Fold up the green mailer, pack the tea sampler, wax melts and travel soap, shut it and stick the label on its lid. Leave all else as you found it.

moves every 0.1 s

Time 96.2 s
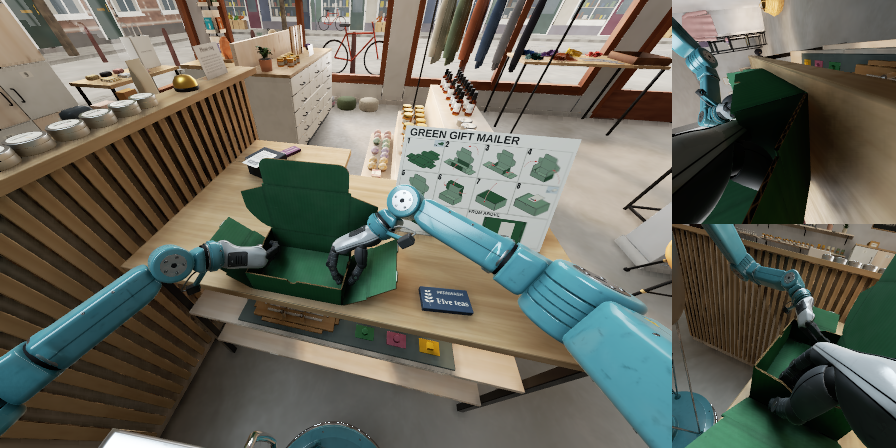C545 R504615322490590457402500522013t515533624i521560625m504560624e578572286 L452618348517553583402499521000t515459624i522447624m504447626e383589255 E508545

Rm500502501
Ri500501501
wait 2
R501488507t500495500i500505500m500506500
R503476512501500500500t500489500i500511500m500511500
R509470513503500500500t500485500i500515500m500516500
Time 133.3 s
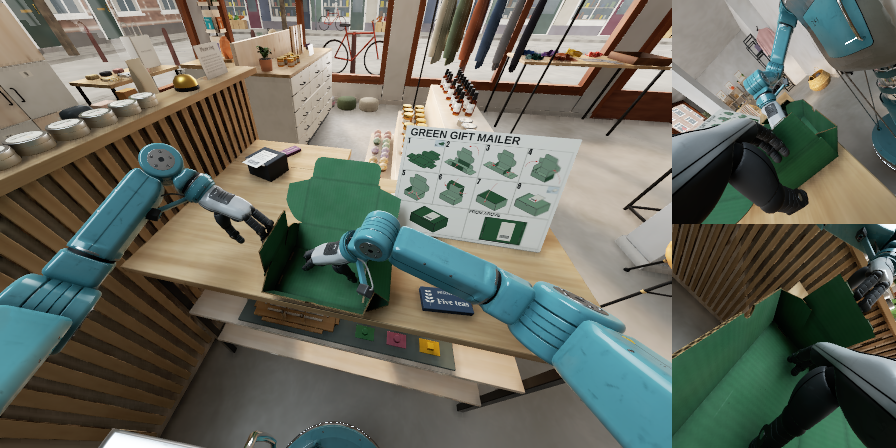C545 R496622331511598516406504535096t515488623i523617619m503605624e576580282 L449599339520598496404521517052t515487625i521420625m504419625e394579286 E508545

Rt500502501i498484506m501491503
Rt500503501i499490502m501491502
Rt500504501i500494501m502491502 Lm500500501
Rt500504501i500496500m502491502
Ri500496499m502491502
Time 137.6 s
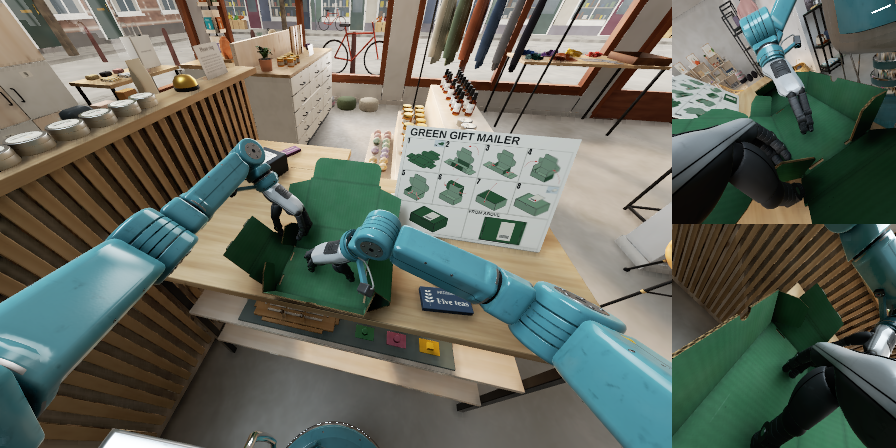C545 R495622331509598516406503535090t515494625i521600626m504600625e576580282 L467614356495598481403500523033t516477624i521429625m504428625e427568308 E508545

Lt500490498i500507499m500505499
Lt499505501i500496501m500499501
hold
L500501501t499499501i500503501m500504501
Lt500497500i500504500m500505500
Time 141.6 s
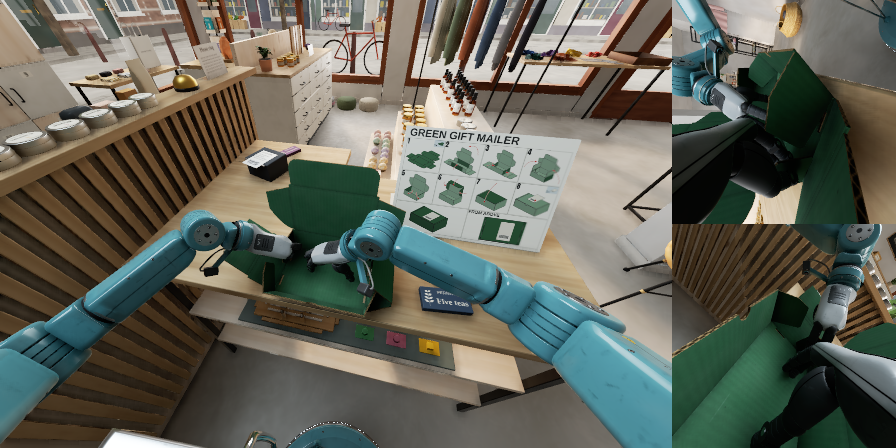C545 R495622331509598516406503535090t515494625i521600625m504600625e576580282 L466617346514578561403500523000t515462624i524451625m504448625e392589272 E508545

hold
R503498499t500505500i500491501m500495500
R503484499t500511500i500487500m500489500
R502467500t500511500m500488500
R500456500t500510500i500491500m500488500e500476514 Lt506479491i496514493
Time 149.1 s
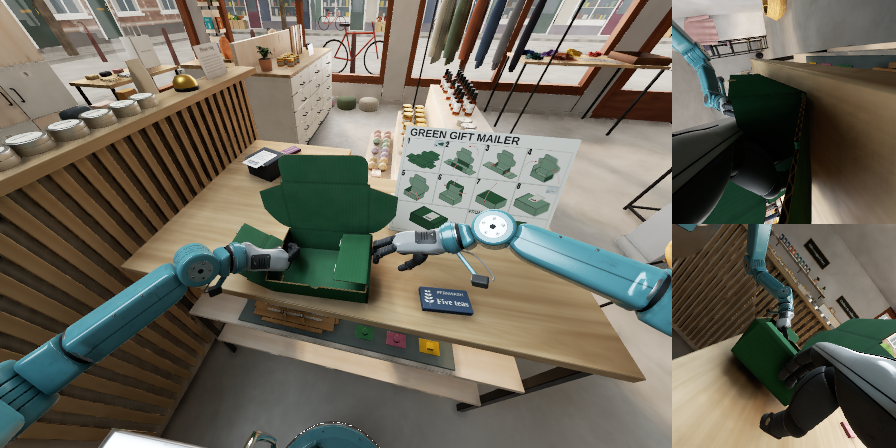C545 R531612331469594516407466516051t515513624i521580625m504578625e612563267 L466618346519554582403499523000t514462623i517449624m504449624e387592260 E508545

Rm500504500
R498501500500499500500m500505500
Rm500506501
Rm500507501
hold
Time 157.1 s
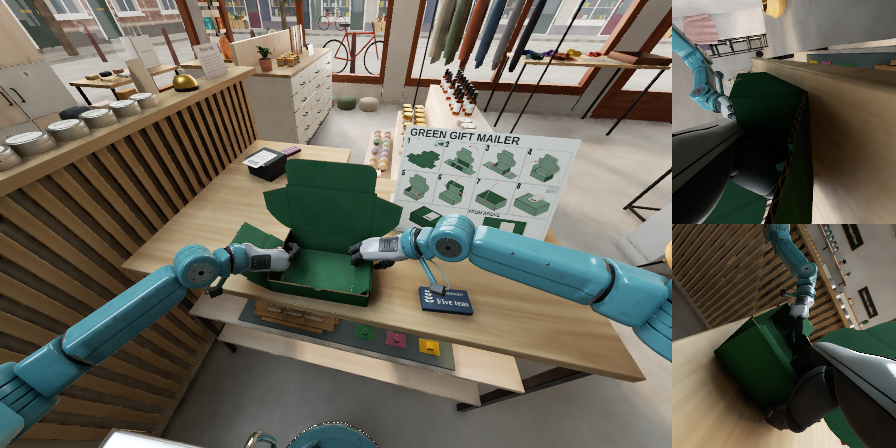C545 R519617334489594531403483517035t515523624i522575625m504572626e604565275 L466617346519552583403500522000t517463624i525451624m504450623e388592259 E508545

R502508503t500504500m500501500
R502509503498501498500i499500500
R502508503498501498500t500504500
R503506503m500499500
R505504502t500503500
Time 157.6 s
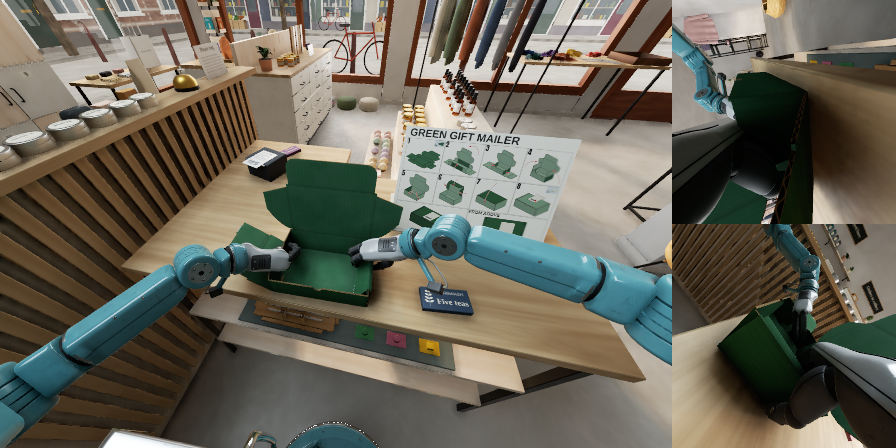C545 R519620335491595529403485518032t516528624i521576625m504575626e603566275 L466617346519552583403500523000t517463624i525451624m504450623e388592260 E508545

Rt499503500i500499500m500499500
R504502501t499503500i500499500
R504502501t500503500i500499500m500499499
R504502501t500503500i500499500
R504502501i500499500m500499499
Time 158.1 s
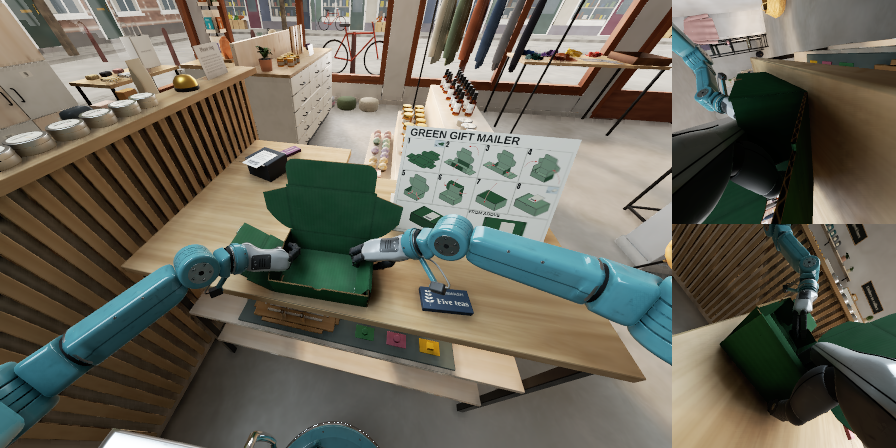C545 R520620335491595528403485518031t515532624i521579626m504578625e603565275 L466617346519552583403500522000t517463624i525451624m504450623e388592260 E508545

Rt500503500i500499500m500499500
Rt500503500i500499500m500499500
Ri500499500m500499500
Rt500503500i500499500
Ri500500499m500499500
R502502502t500503500
Rm500499500
Rt500501500
R501502501t500507497i500493500m500495499
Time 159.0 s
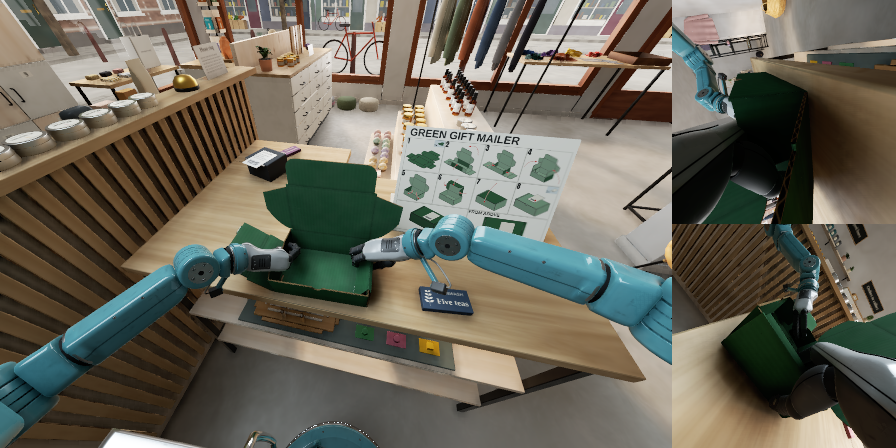C545 R521620335491595528403485518029t516538624i521582625m505581626e603565275 L466617346519552583403500523000t517463624i525451624m504450623e388592260 E508545

Rt502519492i499484499m500491498
Rt504530484i499476496m500486496
hold
Rt504528485m500488497
R499500501t504527486i499480496
hold
R498501501
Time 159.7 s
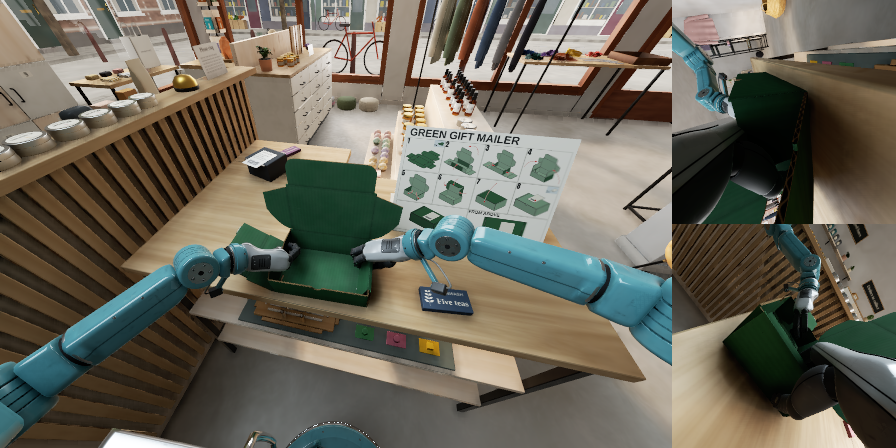C545 R521621335491596528403486518020t515541623i521577625m505577625e603566275 L466617346519552583403500523000t517463624i525451624m504450623e387592259 E508545

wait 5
R499501501
hold
hold
hold
R500501501
hold
hold
Ri501491501m499491502
Ri501492501
hold
Rt504526487i500490500
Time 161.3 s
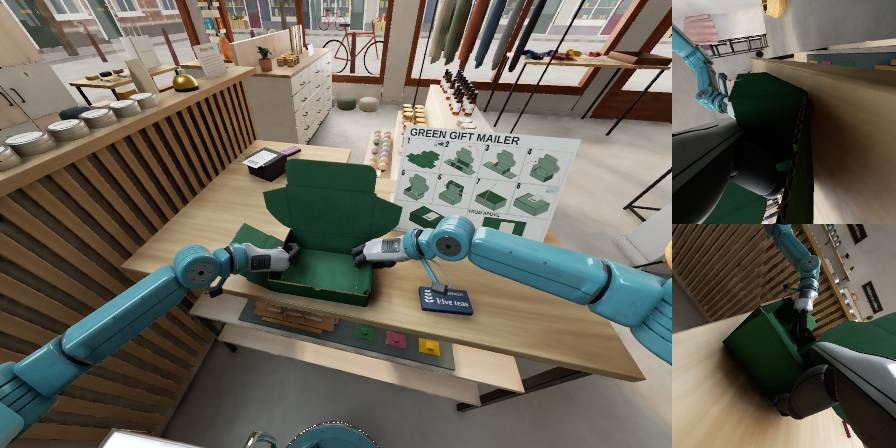C545 R521620335491595529403485518021t515542623i522578627m504578628e604566274 L466617346519552583403500523000t517463624i525451624m504450623e387592260 E508545

hold
R499502501499500499500i500490500
hold
hold
hold
R499502501500500502500t501505498i499479496m500489496
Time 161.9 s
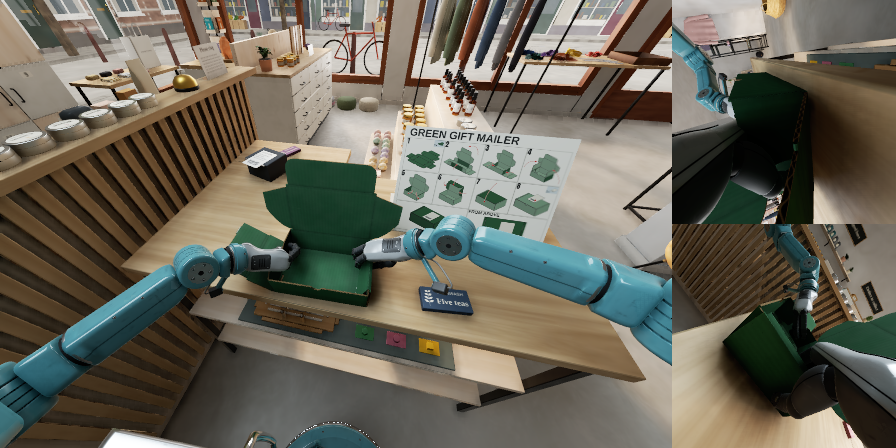C545 R521620335490595528403485518021t516542623i522578628m504578628e604566274 L466617346519552583403500523000t517463624i525451624m504450623e387592260 E508545

R499502501500500505500t502517492i498471492m501485494
R501502501501501506500t504529484i498466489m501482493
R503502501501501506500t505533482i498470490m500486495
R503501501501500505500i499472491m500488496
R502500501501500505500t505530485m500487496
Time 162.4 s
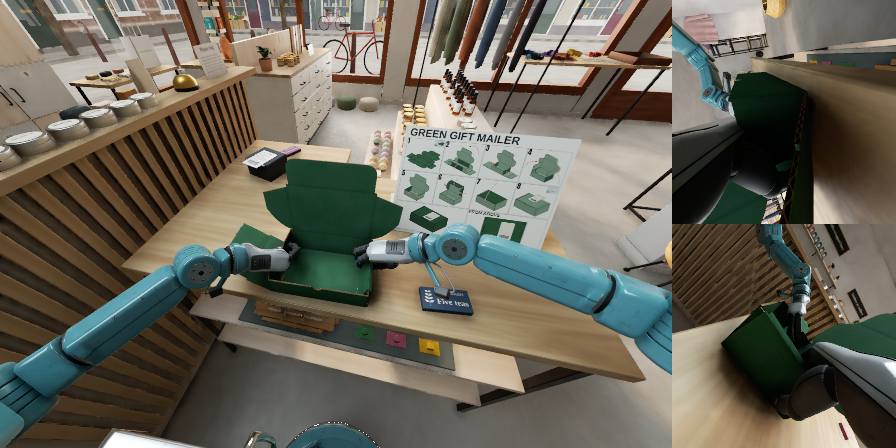C545 R521621335481594530405475517018t515540623i521573627m504574626e605569271 L466617346519552583403500523000t517463624i525451624m504450623e388592259 E508545

Rt505529485i499471491
hold
hold
hold
hold
R500500501500500497500t504523489i500475493m500489497
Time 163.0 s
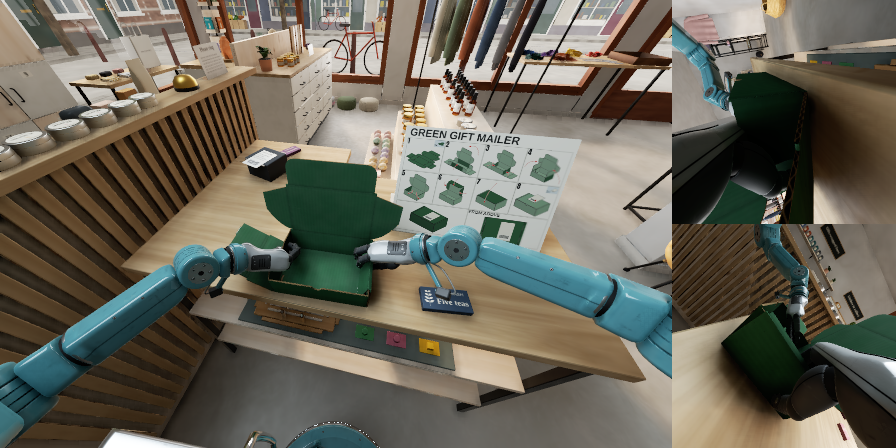C545 R521621335480593530405474517018t515541623i521573627m504574626e606569271 L466617346519552583403500523000t517463624i525451624m504450623e388592259 E508545

R499500501499500493500t503517493i500480495m500492498
R499499501498500491500t503513495i500483496m500493498
R499499501498500492500t502511496i499485496m500495498e495488510
R500500501499500495500t501509497i499486497m500495499
Rt501508497i499487497m500496499
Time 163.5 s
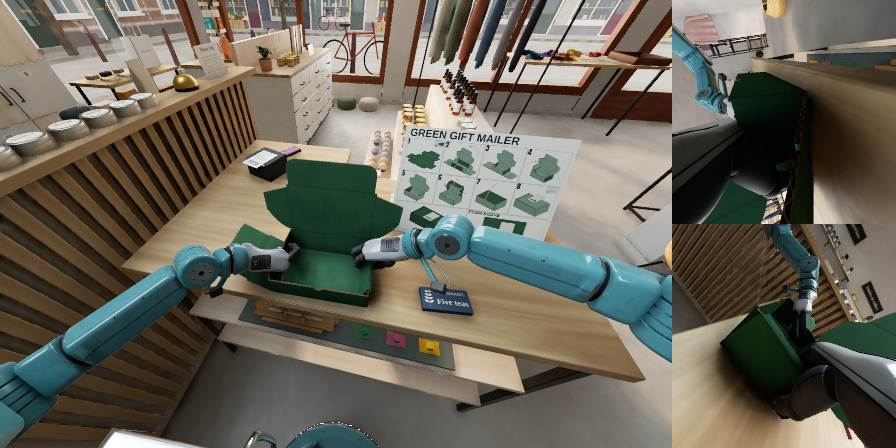C545 R521620335490596528403485518020t516538624i522573627m504573626e603565275 L466618346519552583403500523000t517463624i525451624m504450623e388592259 E508545

R502501501500500499500i499488498
Rt501507498i499489498m500497499
Rt500507498
Rt500506498
L501510498504501500500
Ri500489498 L501510498505501499500
Rt500506498 L501511497505501499500
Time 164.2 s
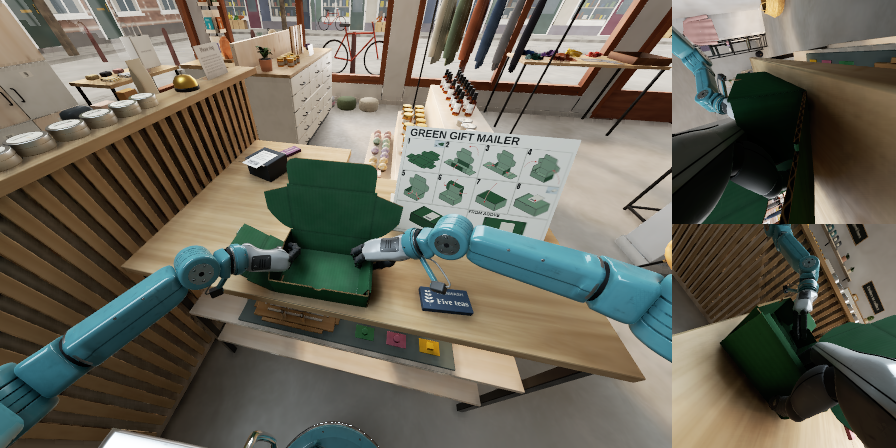C545 R520620335491596528403486518021t516537624i522573627m504573626e603565275 L466617346519551584403500523000t517463624i525451624m504450623e388593259 E508545

L501511497505501500500
Ri499490498
hold
L501512497504501499500
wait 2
L501510497499501500500
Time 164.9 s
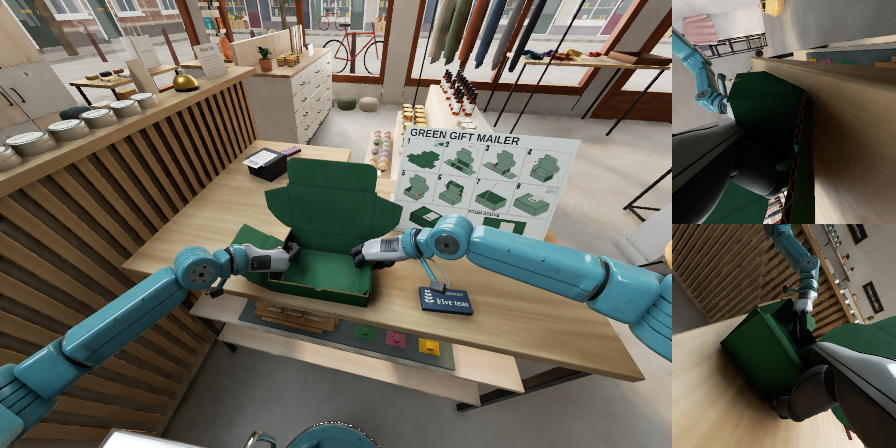C545 R520620335491596528403485518021t516537624i522573627m504573626e603565275 L466617346519550584403500522000t517463624i525451624m504450623e388593259 E508545

L501508498494501501500
L502505499492501501500
L502503500492501502500
L501502501494500501500
hold
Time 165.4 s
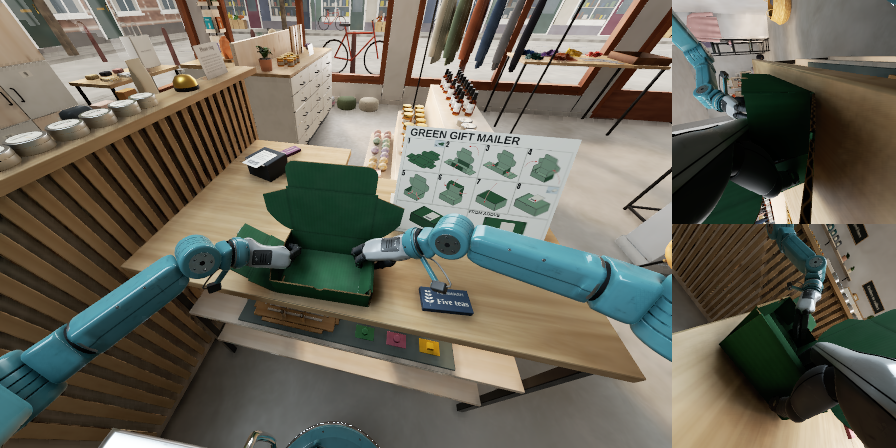C545 R521620335491596528403486518022t515536624i522573626m504573626e603565275 L467618345518561577403500523000t516463624i525451624m504450623e388591263 E508545

hold
hold
R501499499507501498500i500490498
R501497499514502497500t500508498
R501495498518502497500
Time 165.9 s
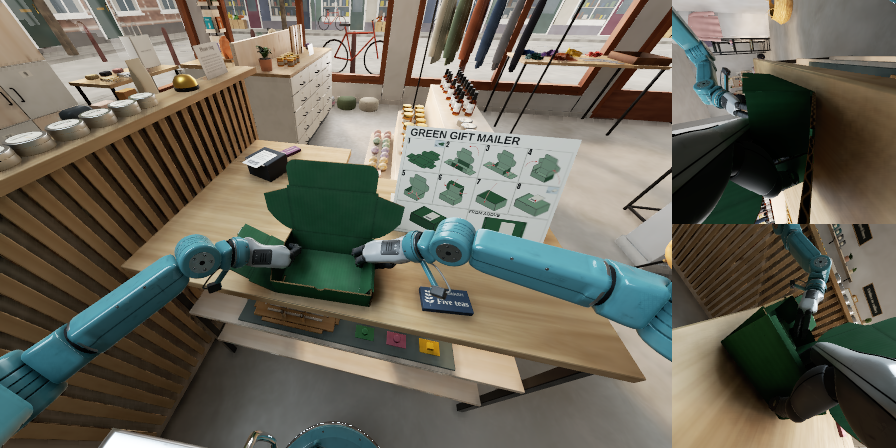C545 R521620335493594534403487518022t515536624i522572626m504573626e605565273 L467618345518561577403500523000t516463624i525451624m504450623e388591263 E508545

R501495498518502497500 Lt502479491i494511495m500504499
R500496498519502497500
R499498498519502497500
R499499498519502497500 L500504500t504480492i499514493m501505498
R499499499517502497500
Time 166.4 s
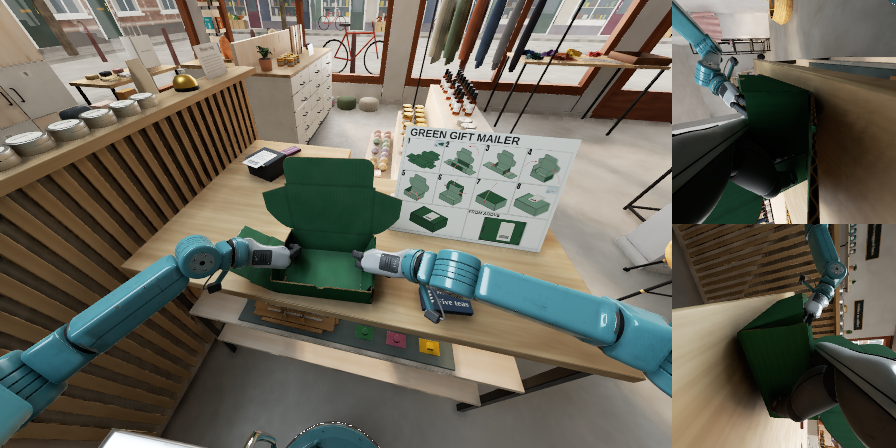C545 R521617335500578563403486517021t515535625i522572626m504572626e607575265 L467618345518561577403500523000t514462623i520449625m504449624e388591263 E508545

R500501500511502498500
R500503500 Li494511495
R500505501i499493499m500497499
R500505501
R499504500 Li499514493
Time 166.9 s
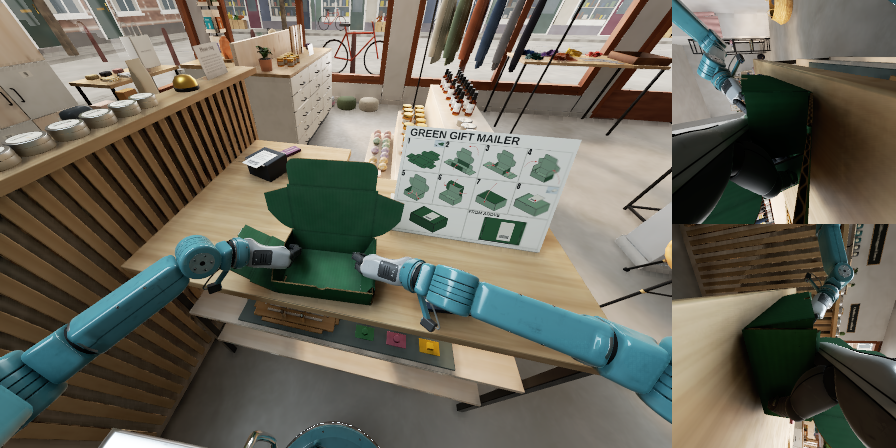C545 R521618335503570572403486518020t516535625i522571626m504570625e606580262 L467618345518561577403500523000t515462624i520450625m504449624e388592263 E508545

R499502500
hold
hold
R500502500
R500505500
R500506501
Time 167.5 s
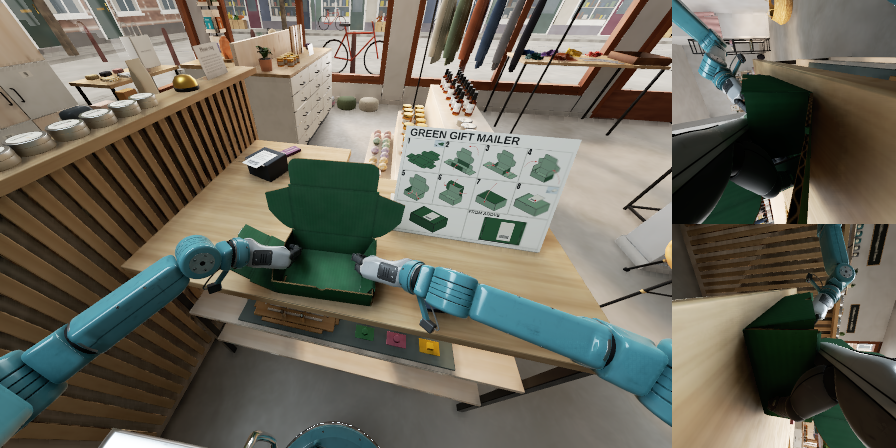C545 R521619335503569572403486517020t516535625i522571626m504570625e606581261 L467618345518562577403500523000t514462624i519450624m504449624e388592263 E508545

R500507501501500499500
hold
hold
L499503501501500500500t504485494i501512495m500504498
L499503500504500500500t501495498i501504498m500501499
L499503501505500499500t500501500i499500500m500499500
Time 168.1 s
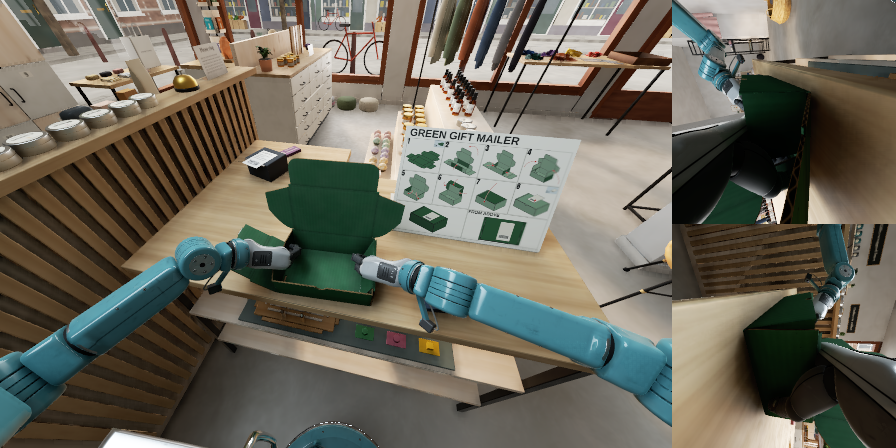C545 R521620335502570572403485517020t515535625i522570626m504569625e606581262 L467618345519559579403500523000t514463624i520450625m504449624e388592262 E508545

L500503502504500499500t500501500i498498500m500499500
L500504504503500500500t500501500i499498500m500498500
R500507501 L500505505503500500500t501501500i500497500m500497500
L500505506t500502500i500497500m500497500
L500505506502500500500t500502500
